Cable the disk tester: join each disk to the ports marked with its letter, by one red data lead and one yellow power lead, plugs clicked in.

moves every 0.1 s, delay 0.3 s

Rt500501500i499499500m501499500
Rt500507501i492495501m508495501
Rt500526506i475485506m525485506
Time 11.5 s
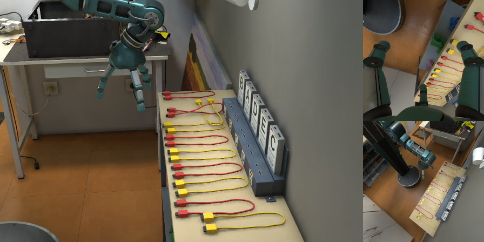C528 R462632541500600500600500493148t500416653i573542653m427542653e418549538

Rt500540507i473485505m527485505
Rt500540503i473485502m527485502
Rt500543495i474485499m526485499
Rt500543488i475486496m525486496
Rt500541480i481489495m519489495
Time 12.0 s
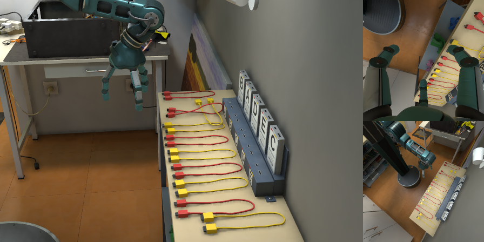C528 R462632541500600500600500493104t500441658i553530657m447530657e418549538

Rt500537473
Rt500525478
Rt500513486
Rt500505494
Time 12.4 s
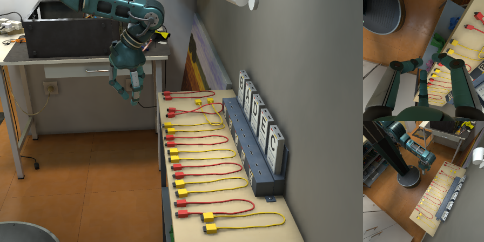C528 R462632541500600500600500493021t500497647i523513654m477513654e418549538

hold
Rt500501498
Rt500501496 B501500502
B503500506
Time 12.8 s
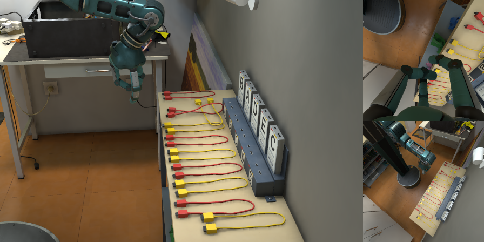C528 R462632541500600500600500493027t500522625i519511652m481511652e418549538

Rt500500497 B505500513
B508500520
B511500527
B514500533
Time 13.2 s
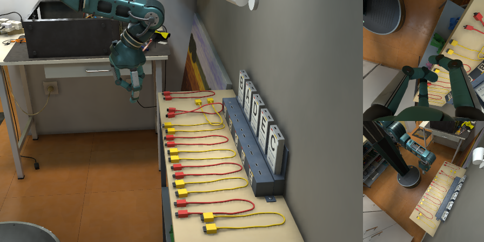C528 R462632542500600500600500494027t500523621i519511652m481511652e419549539

R501500501 B516501539
R500500501t500500501 B518501544
R500500501 B521501549
Rt500500502 B523501554
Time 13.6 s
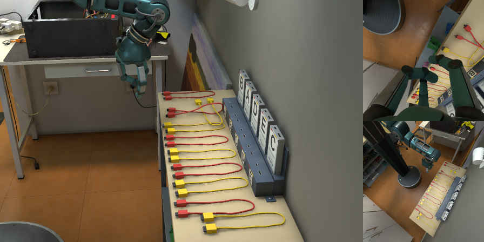C528 R465632552500600500600500501027t500523620i519511652m481511652e423549545

R501500501 B525501560
Rt500500502 B527502565
Rt500499502 B529502570
Rt500499502 B531502573
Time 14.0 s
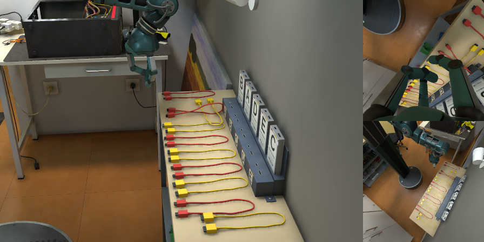C528 R470632571500600500599500515027t500523621i519511652m481511652e429549559

B532502575
Rt500500501 B533503579
R499500501 B534503582
R499500501 B535503583
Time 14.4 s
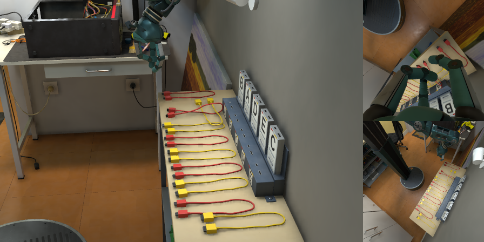C528 R473632600500600500594500535027t500522623i519511652m481511652e435549579

B536503584
B537503586
B537503586
B536503587
